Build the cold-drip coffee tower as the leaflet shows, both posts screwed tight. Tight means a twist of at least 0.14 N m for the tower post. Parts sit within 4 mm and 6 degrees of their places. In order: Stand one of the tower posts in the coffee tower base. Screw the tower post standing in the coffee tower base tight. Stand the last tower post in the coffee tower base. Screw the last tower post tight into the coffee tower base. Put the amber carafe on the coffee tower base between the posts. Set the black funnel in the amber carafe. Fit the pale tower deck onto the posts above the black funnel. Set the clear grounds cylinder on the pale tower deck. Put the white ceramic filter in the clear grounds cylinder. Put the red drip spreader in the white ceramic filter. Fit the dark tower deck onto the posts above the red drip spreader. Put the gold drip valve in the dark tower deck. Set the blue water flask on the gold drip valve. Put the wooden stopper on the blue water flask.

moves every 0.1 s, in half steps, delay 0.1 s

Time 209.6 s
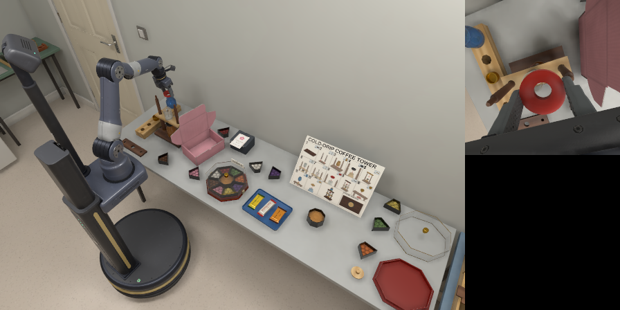C547 R391781636512598514578499437056e356688556

B498511500
hold
hold
R496518497
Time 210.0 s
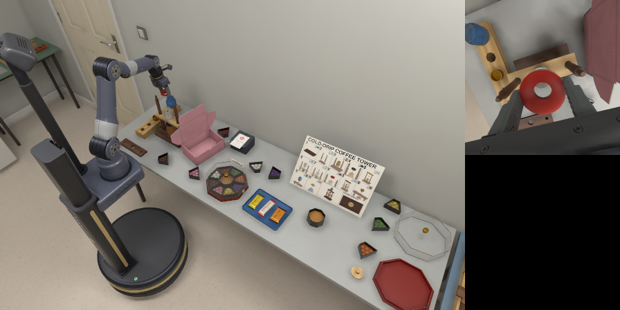C547 R388781638512598514578500437056e351688558

R488538500500498500500
R484552501500496500500
R486558499500496500500
R490554500
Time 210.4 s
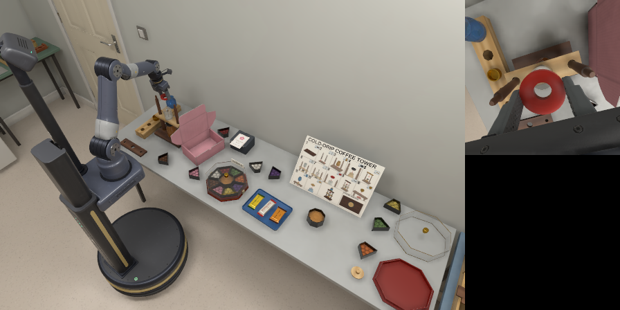C547 R386790638512598514579499438056e351690561

R492548498
R496534497
R499522496
R500508498
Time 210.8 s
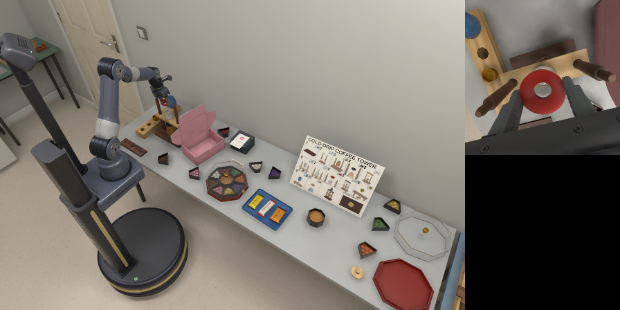C547 R384799638511598514579499439056e352693565

R500502498
hold
hold
R500516498
R498536500
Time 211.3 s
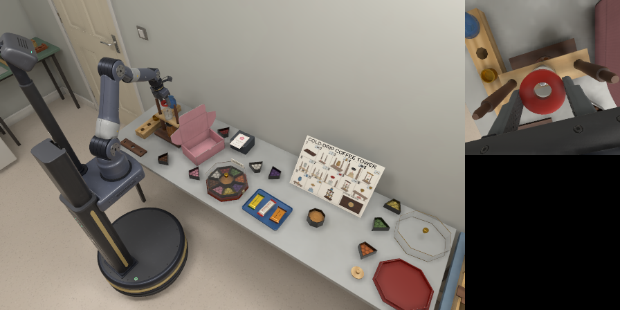C547 R384800638512598514579500439056e352693566

R498542500
R498534498
R500524498
R500518498
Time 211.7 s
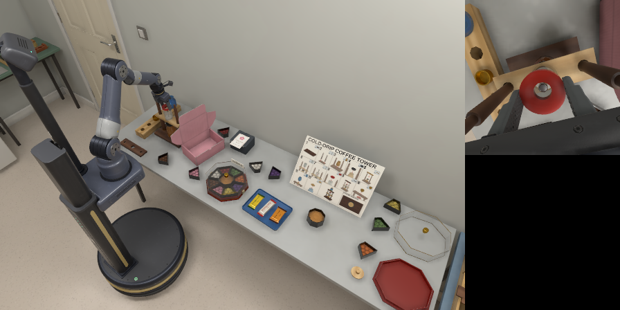C547 R384809639511598514579499439056e354696569

R500516498
R501516496
R500508498
hold
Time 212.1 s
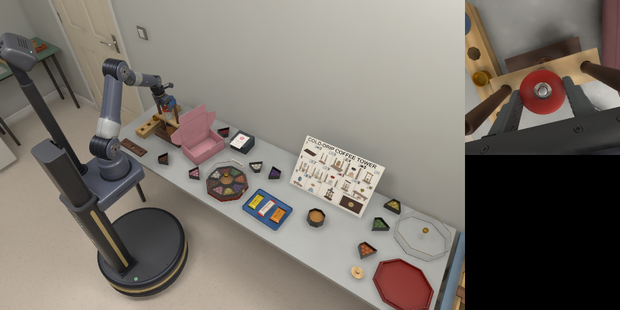C547 R384812639511598514579500439056e354698571

hold
R500504498500498500516
hold
R500502498500500500500
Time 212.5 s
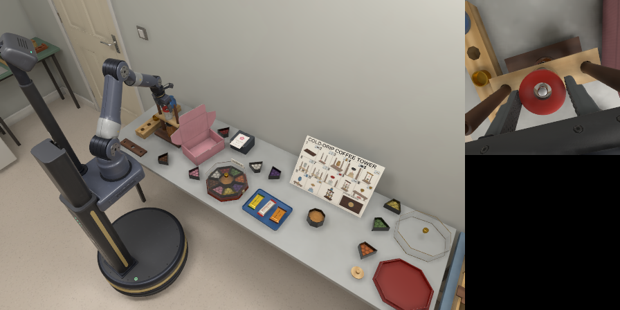C547 R384813639511598514580500439065e354698571

hold
R499484496
R497462493
R487448481
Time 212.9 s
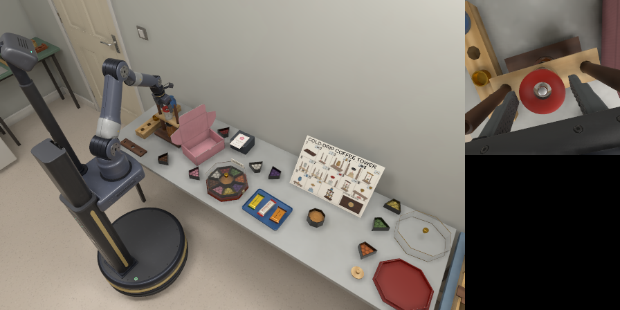C547 R384811638511598514579500439072e354697571

R475450462
R458464443
R445484428500502500500
R433500424500508502500
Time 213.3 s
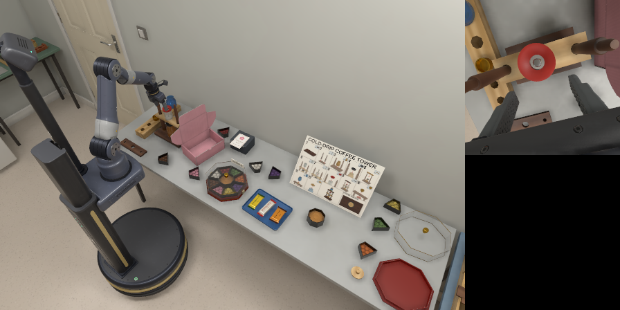C547 R377802630512598515579500439072e350690562

R429512433498518502500
R430524452497532504500
R427534467497548506500
R426542483495560507500
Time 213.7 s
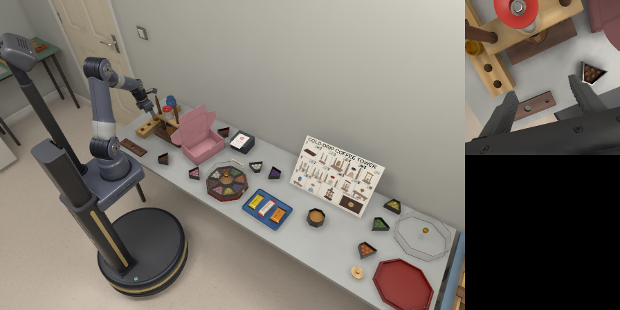C547 R362805617512599511567500425072e343685554

R424548493495568507500
R425550498498572508500
R423550499500574510500
R423550499500574510500
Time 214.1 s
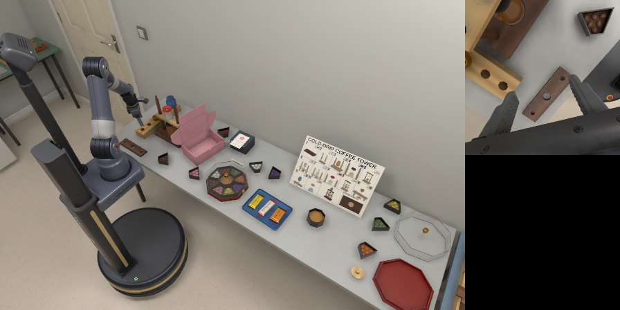C547 R345816616511599502522500402072e337689562

R422548501500574510500
R422548501502574511500
R420550501504574509500
R433550501505562507500
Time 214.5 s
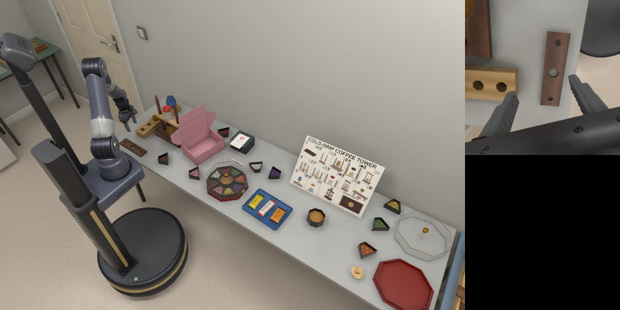C547 R328827616504600499467500406072e330695572

R451550501503548507500
R471544501503530505500
R488536500502514502500
R496522497
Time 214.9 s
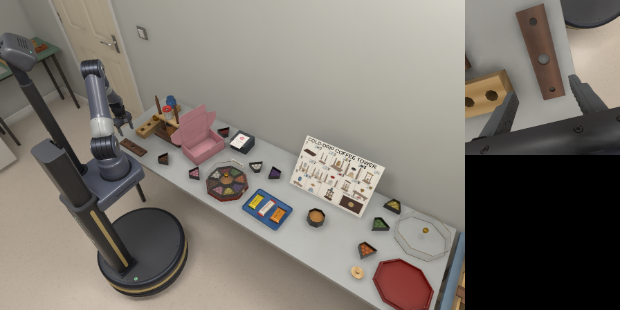C547 R318838616501600500440500420072e324702579

R500510498
hold
hold
hold
R503524494500500500506
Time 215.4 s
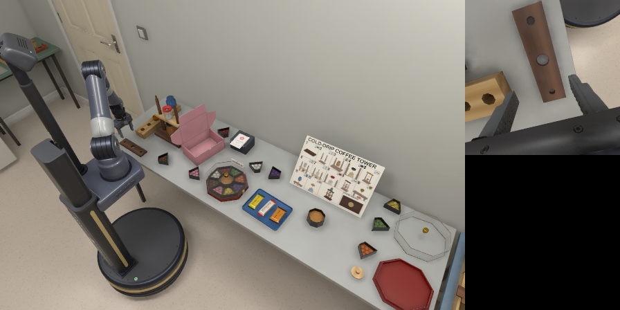C547 R318840616500600500440500420072e323704581

R506556491
R509580487
R511590486
R508586489
